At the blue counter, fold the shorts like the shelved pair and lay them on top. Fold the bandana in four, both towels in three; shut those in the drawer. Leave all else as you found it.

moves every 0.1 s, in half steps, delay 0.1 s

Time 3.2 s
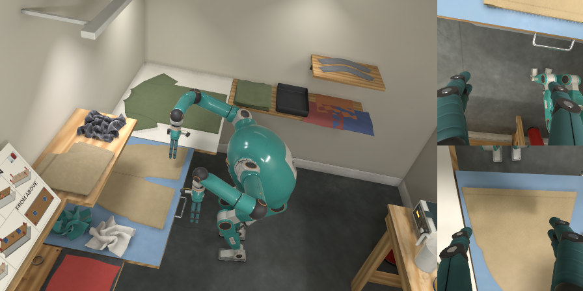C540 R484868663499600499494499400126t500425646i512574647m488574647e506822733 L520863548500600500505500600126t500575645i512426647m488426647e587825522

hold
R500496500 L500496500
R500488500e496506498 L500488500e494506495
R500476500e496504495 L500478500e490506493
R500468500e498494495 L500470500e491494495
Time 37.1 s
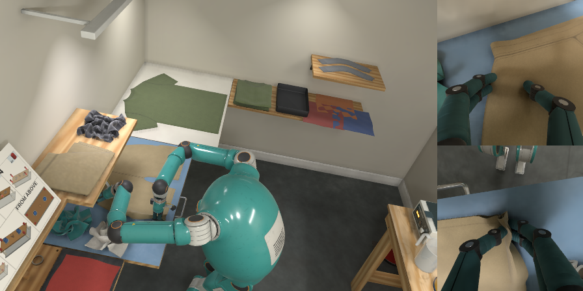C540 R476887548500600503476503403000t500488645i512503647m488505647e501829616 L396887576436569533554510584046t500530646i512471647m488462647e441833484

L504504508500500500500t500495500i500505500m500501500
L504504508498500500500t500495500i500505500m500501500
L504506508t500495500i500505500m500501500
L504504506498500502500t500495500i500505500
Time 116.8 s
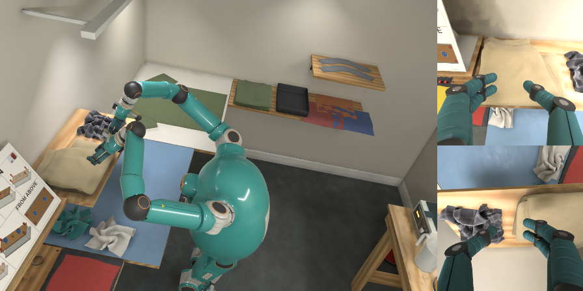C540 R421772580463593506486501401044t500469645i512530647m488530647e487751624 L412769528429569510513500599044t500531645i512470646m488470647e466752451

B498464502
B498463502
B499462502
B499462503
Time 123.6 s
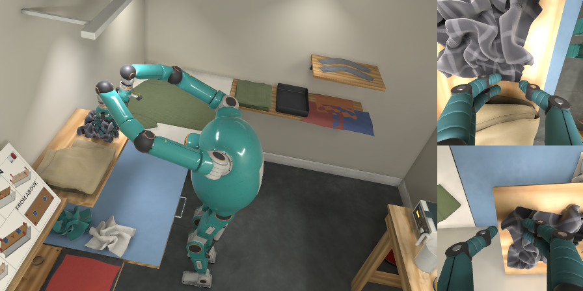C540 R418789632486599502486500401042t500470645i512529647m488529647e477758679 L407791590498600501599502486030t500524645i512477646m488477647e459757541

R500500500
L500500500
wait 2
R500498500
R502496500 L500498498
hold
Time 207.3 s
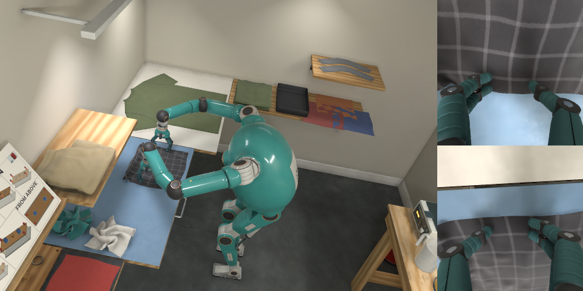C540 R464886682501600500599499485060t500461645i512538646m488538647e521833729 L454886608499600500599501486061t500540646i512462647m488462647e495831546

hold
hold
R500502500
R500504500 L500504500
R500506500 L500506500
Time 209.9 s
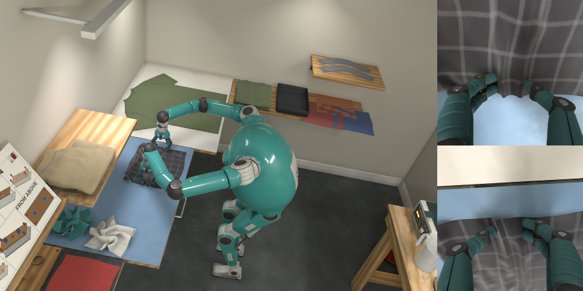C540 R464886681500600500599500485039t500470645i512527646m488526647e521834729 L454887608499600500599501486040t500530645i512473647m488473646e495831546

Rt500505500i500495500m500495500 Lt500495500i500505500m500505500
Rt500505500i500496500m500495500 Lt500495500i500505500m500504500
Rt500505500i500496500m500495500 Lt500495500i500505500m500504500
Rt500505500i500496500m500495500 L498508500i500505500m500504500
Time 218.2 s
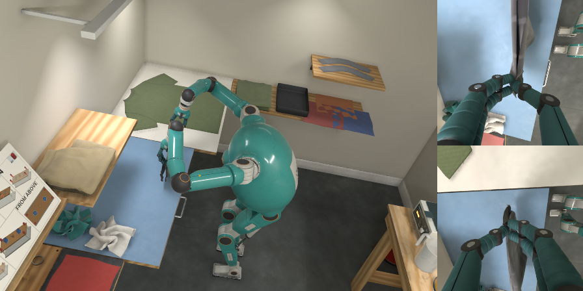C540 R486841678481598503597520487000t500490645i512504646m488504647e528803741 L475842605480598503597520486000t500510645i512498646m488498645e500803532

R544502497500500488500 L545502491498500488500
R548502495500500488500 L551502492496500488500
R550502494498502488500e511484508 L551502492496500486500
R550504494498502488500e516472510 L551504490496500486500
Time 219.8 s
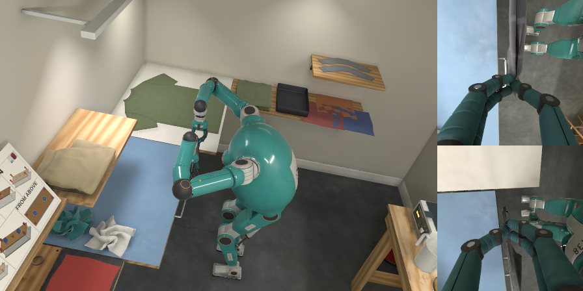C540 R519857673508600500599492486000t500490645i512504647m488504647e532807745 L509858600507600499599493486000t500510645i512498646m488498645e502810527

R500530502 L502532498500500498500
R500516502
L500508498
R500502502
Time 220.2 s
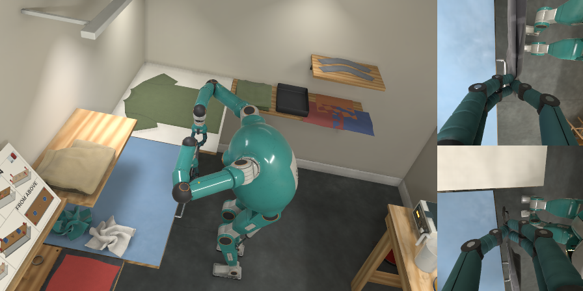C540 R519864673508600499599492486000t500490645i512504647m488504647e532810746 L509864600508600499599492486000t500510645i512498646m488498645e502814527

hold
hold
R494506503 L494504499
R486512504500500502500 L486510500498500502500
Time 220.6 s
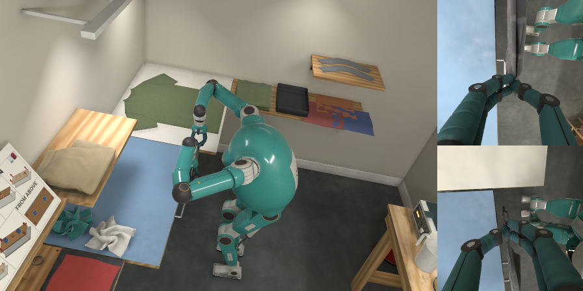C540 R519864673508600499599492486000t500490645i512504647m488504647e532811746 L509865600508600499599492486000t500510645i512498646m488498645e502814527

R477520506501500504500 L478518501499500504500
R471524506501500506500 L470524504501502506500
R469526507501500506500 L468526505501502506500
R469526507501500506500 L468524503501500506500
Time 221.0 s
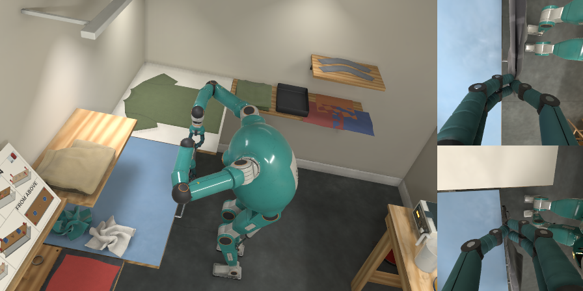C540 R515868674506600499599494486000t500490645i512504647m488504647e532813746 L504868601505600499599495486000t500510645i512498646m488498645e502816527

R469524507501502506500 L466522503501500506500
R467520507501502506500 L466522505501500506500
R465518507501500506500 L464520505501500506500
R463516508501500506500 L462516504499500506500
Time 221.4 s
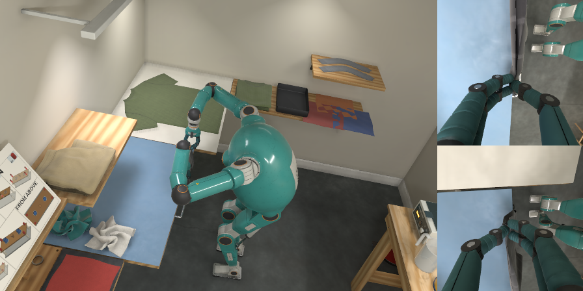C540 R508872675501600500599499485000t500490645i512504646m488504647e531816746 L497873602501600500599499486000t500510645i512498646m488498645e501819528

R460514506501500506500 L460512504499500506500
R460512506501500506500 L460510506501500506500
R461510508501500508500 L460510506501500506500e497498505
R461508508501500506500 L460510506501502506500
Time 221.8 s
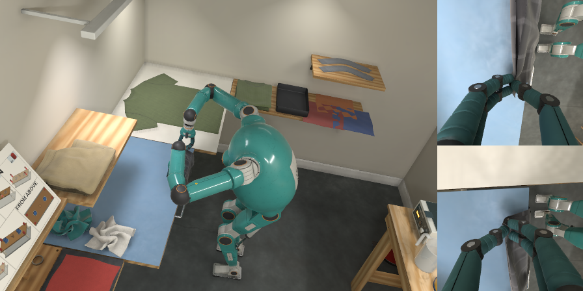C540 R499875676497600500599503486000t500490645i512504646m488504647e530817745 L489875603497600500599503486000t500510645i512498646m488498645e501820530

R460508506501500506500 L460508506501500506500
R460510506501500506500 L460510504501500506500
R458510506501500506500 L460510504501500506500
R461510508501502506500 L462510506501500506500
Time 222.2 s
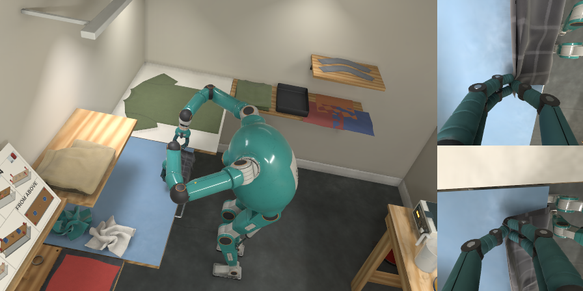C540 R491877678493600501599507486000t500490645i512504646m488504647e529819743 L480877604493600501599507486000t500510645i512498646m488498645e500821531

R461510508e493498493 L460510506
R460510506500500502500 L460510504
R460510506 L460510504
R460512506 L460512506
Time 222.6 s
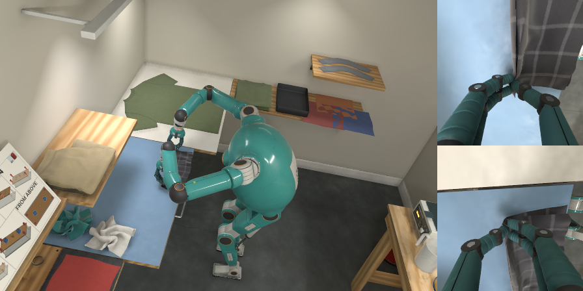C540 R481879679490600501598510486000t500490645i512504646m488504647e527819741 L471879606490600501598510486000t500510645i512498646m488498645e498822535

R461512508 L460512506
R461512508 L460512506
R462514506 L462512506
R462514506 L462512506
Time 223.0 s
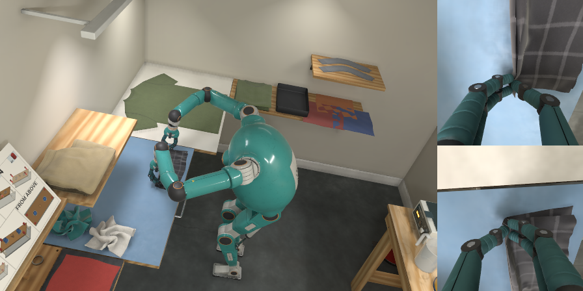C540 R473882680490600501598510486000t500490645i512504646m488504647e524821737 L462882607490600501598510486000t500510645i512498646m488498645e496824538

R462514506500500498500 L462514506500500498500
R464514505499500496500 L464516505499500496500
R470514504499500496500 L470514504499500496500
R480510503 L478510503499500496500
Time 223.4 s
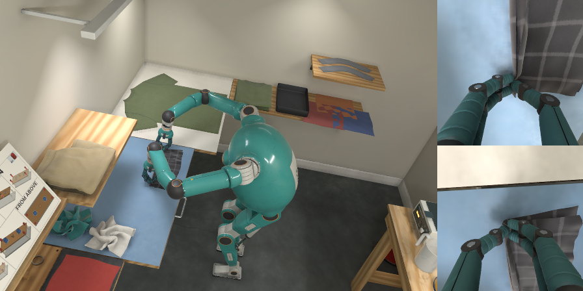C540 R466884681492600501599508486000t500490645i512504646m488504647e522823734 L455885608492600501599508486000t500510645i512498646m488498645e495825542

R490506503
R496502501500500500500
hold
hold
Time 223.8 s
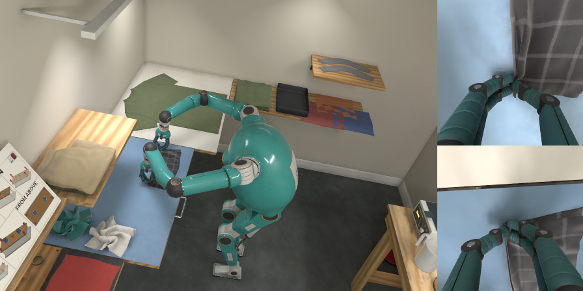C540 R463886682493600501599507486000t500490645i512504646m488504647e521824732 L453886608494600501599506486000t500510645i512498646m488498645e494826545

hold
R498500500t500515493 L496500501m500509496
R496498501t500507496i500498497m500496497 L494500501t500495497i500501498m500500499
R494498501t500488500i500518501m500516500 L494498501t500513500i500482501m500481502
R494498501t500477501i500532501m500532500 L496498501t500527501i500472501m500470502
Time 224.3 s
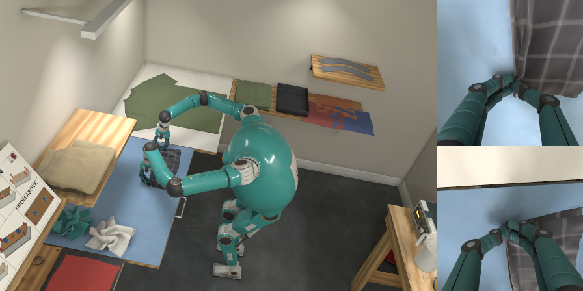C540 R462885682493600501599507486000t500490645i512505646m488505647e520823732 L452886608494600501599506486000t500510645i512497646m488496646e494826545

R496498501500500498500t500475501 L496498501i500467500m500474501
R496498499t500480500i500521499m500522499 L494498501t500518500i500478499m500479499
R494498499m500510499 L494498501i500488499m500488499
R494498501 L494498501i500495500
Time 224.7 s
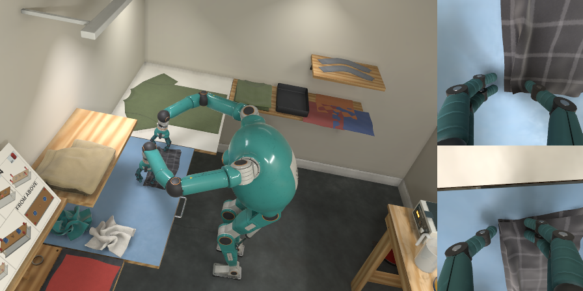C540 R461885682494600501599506486050t500466646i512534647m488533647e520823731 L451885608494600501599506486051t500536646i512467647m488469647e494826545

R496496501 L496498501
R496496499 L496498501
R496498499 L496498501
R496498501 L494498501
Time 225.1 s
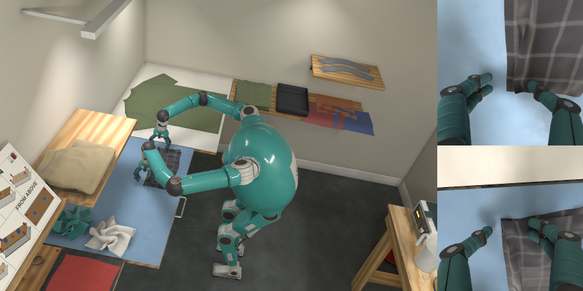C540 R460884682494600501599506486060t500461645i512538646m488538646e519823731 L450885609494600501599506486060t500539645i512462647m488462647e494825546

R494498501 L494498501
R494498499 L496498501
R496498499502500498500 L496498501
R496498501 L496498501
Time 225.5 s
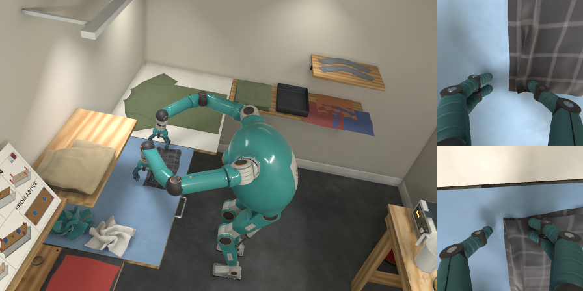C540 R459884682494600501599506486060t500461645i512538646m488538646e519823730 L449885609494600501599506486060t500539645i512462647m488462647e494825547

R498500500500500500500 L496500501
hold
hold
hold
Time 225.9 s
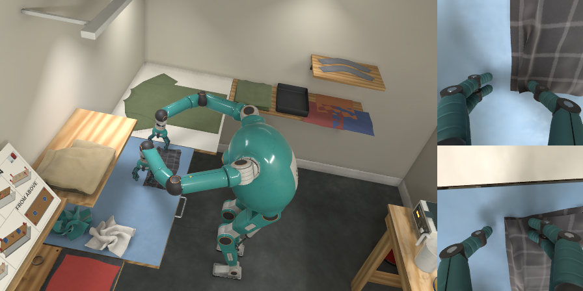C540 R459884682495600501599505486060t500461645i512538646m488538646e519823729 L448884609494600501599506486060t500539645i512462647m488462647e493825547

R504490499500508500500 L501490506500494500500
R510480497500516500500 L501478510502484500500
R516468496498524500500 L502466516502476500500
R521462493498530500500 L503460520502470500500
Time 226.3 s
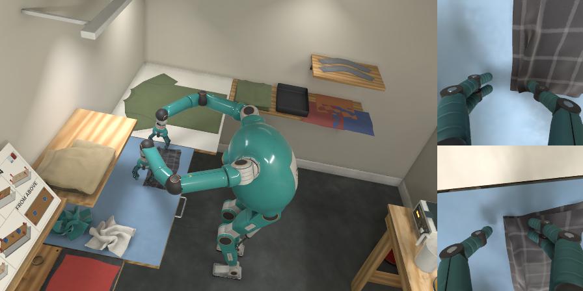C540 R460882682495600501598505480060t500461645i512538646m488538646e519822730 L448882610494600501599506491060t500539645i512462647m488462647e493824548

R526466486498534500500 L506466525502466500500
R529478479498534500500e503484506 L506476525502466500500
R527488478498534498500 L506488525502466500500
R525494476500534498500 L506494525502466498500
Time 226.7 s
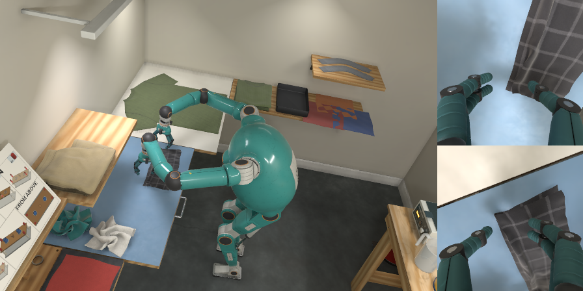C540 R466875678494600501589505454060t500461645i512538646m488538646e520818732 L449875616494600501598506519060t500539645i512462647m488462647e492821553

R528498473500534498500 L506498527502466498500
R530498471498534500500 L506498529502466498500
R530500471498534500500 L508500529500466498500
R530502471498534498500 L508500529500466498500
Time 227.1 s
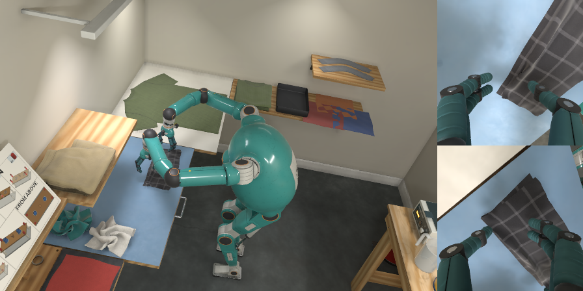C540 R471874673495600501576504435060t500461645i512538646m488538646e520819731 L450874621495600501591504541060t500539645i512462647m488462647e491821557

R530502469498534498500 L508500527502466500500
R528500469498534498500 L508500529502466500500
R525500468498534498500 L506502529502466498500
R521502466500534498500 L506504529502466498500
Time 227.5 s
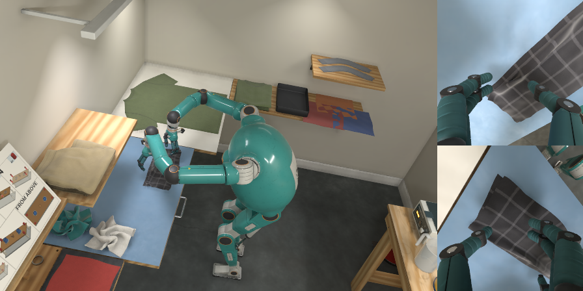C540 R478874666496600501557503418060t500461645i512538646m488538646e519820730 L452874627496600500577503563060t500539645i512462647m488462647e490822562

R519506465500534500500 L508504529502466498500
R516506461498534502500e489500479 L508504529500466498500
R514506459498534500500 L506506529500466498500
R512506458498534500500 L508508529500466498500
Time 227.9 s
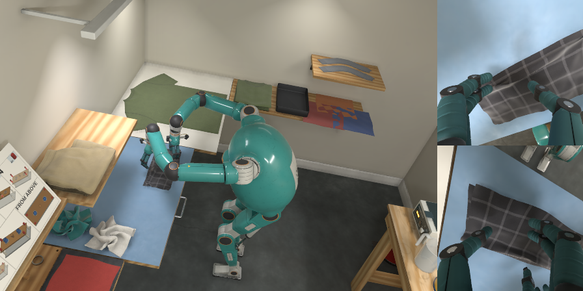C540 R482875658496600501533502406060t500461645i512538646m488538646e516821725 L454875634498600500558501581060t500539645i512462647m488462647e490823568

R510508456498534502500 L508510529499466496500
R508508456498534502500 L506508529499466496500
R508508458498536500500 L506506529500466498500
R508506460498534500500 L508506527500468498500
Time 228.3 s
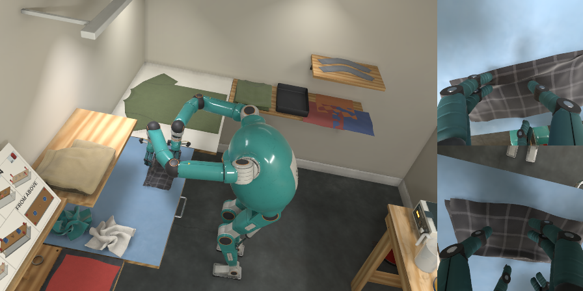C540 R484877649495600500508501400060t500461645i512538646m488538646e513822718 L455877640501600499535500594060t500539645i512462647m488462647e490824575

R507506467500526502500 L505506521500474498500
R507504477500518500500 L504504516500482498500
R504502487500510500500 L501502510500490500500
hold
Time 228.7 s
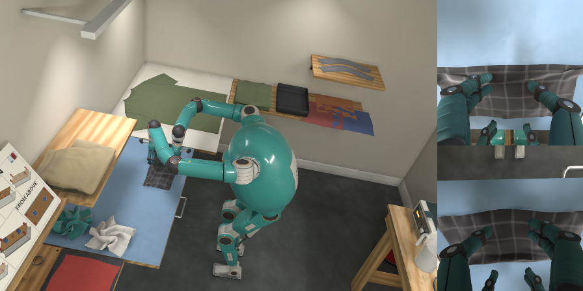C540 R486878642495600501487500401060t500461645i512538646m488538646e511824712 L457878645502600499516500599060t500539645i512462647m488462647e490824580

hold
hold
R500506500498500500500 L500506498
R500512498 L501512496
R500514498 L501516496
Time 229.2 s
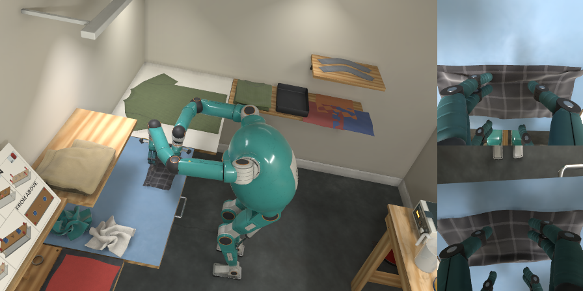C540 R486879641495600501486500401060t500461645i512538646m488538646e511824712 L457879646502600499514500599060t500539645i512462647m488462647e491825581

R500512498500500498500 L499514496
R500512498 L499514496
R500512498 L499514496
R500514498498500500500 L499514496
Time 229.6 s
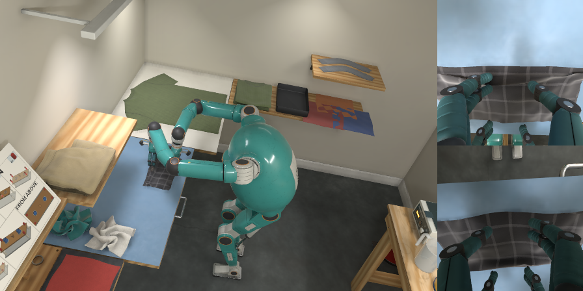C540 R486882641496600500485500401060t500461645i512538646m488538646e511826711 L457882645502600499515500599060t500539645i512462647m488462647e491827579

R500514498498500498500 L499514496
R500512498 L502514498
R500512498 L502512498
L500508498
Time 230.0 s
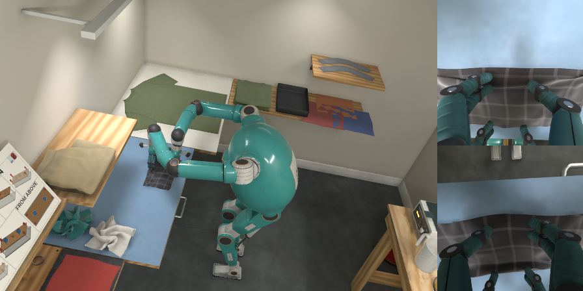C540 R486884640496600499485499401060t500461645i512538646m488538646e511828711 L457885644502600499515500599060t500539645i512462647m488462647e491828579

hold
hold
hold
R500502500 L500502500
R500504500 L500504500
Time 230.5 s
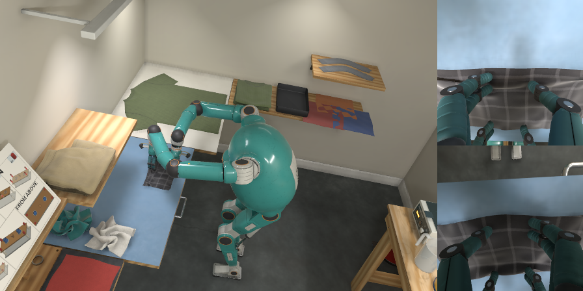C540 R486885640496600499485499401060t500461645i512538646m488538646e511828711 L457886644502600499515501599060t500539645i512462647m488462647e491828579

R500506500 L500506500
R500508500 L500508500
R500508500 L500508500
R500508500 L500508500
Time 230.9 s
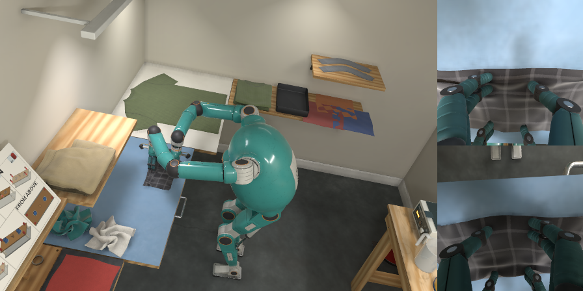C540 R486886640496600499485499401060t500461645i512538646m488538646e511829711 L457887644502600499515501599060t500539645i512462646m488462647e491829579

L500508500
R500508500i500500501 L500508500
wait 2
Ri500500501
hold
Li500500501
Rt500501501 Lt500501501
hold
Rt500505500i500495500m500495500 Lt500495500i500505500m500505500
hold
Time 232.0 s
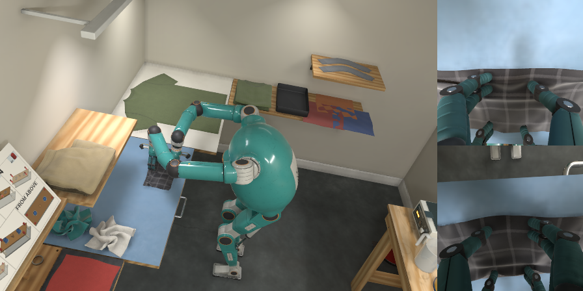C540 R486886640496600499485499401060t500460646i512538647m488538646e511829711 L457887644501600499515501599060t500539646i512462647m488462646e491829579

Rt500505500m500495500 Lt500495500m500505500
R500508502t500505500i500495500m500495500 Lt500495500i500505500m500505500
Rt500505500i500495500m500495500 Lt500495500m500505500
Rt500505500i500495500m500495500 Lt500495500i500505500m500505500
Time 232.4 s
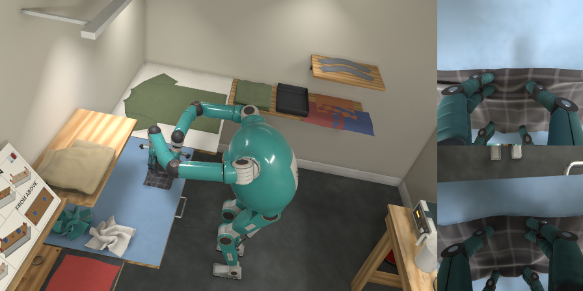C540 R486886640496600500485499401052t500464646i512534646m488532646e511829711 L457887644502600499515501599051t500534646i512466646m488467647e491829579

Rt500505500i500495500m500495500 Lt500495500i500505500m500505500
R500506500t500505500i500495500m500495500 Lt500495500m500505500
Rt500505500m500495500 Lt500495500i500504500m500505500
R500508500t500505500i500495500m500495500 Lt500495500i500504500m500505500
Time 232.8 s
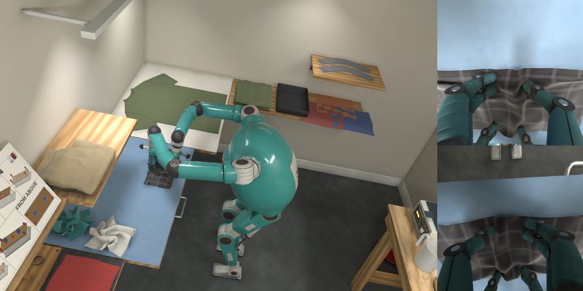C540 R486886640496600500485499401042t500468646i512529646m488526646e511829711 L457887644502600499515500599042t500530646i512470646m488471647e491829579

Rt500505500m500495500 Lt500495500i500504500m500505500
Rt500505500i500496500m500495500 Lt500495500i500504500m500505500
Rt500505500i500496500m500495500 Lt500495500i500504500m500505500
Rt500505500i500496500m500495500 Lt500495500i500504500m500505500
